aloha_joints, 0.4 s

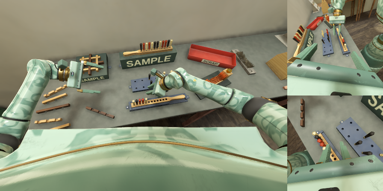R joints 37 33 -68 101 -142 60 -34, 396 -36 119, 18 56 -81, 96 -27 3, 30. L joints 9 40 -9 100 130 -94 109, 390 208 241, 8 -89 -44, -92 11 -38, 110. Torso joints 511. Camera 84 -1 678, 45 -1 -89, -1 -100 0
[0.160, 0.706, -0.155, 1.743, 2.273, -1.633, 1.910, 1.00, 0.648, 0.584, -1.187, 1.770, -2.485, 1.049, -0.597, 0.27, 0.511]

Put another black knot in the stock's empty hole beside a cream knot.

[0.161, 0.706, -0.155, 1.743, 2.273, -1.634, 1.910, 1.00, 0.682, 0.484, -1.113, 1.488, -2.478, 0.983, -0.544, 0.27, 0.511]
